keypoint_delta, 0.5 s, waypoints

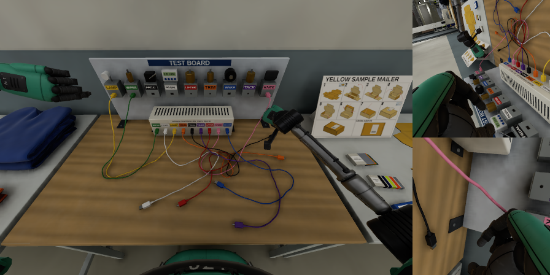R 320 442 508, 67 63 40, -56 8 82, 15, tips 15 26 124, 15 68 126, 6 44 74, -10 40 66, -22 39 59. L -358 216 382, 27 49 83, -94 -6 34, 12, tips 16 -28 124, 15 -65 126, 6 -43 74, -10 -40 66, -21 -39 59. Base. Head 0 43. Camera 565, 0 73 69, 100 0 0

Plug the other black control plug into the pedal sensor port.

R500580529511500463518500477t500499501i500500500r500500500l500500500 L500500500496500501504500498t500501500i501500500m500500500r500499499l499500500 B500500500
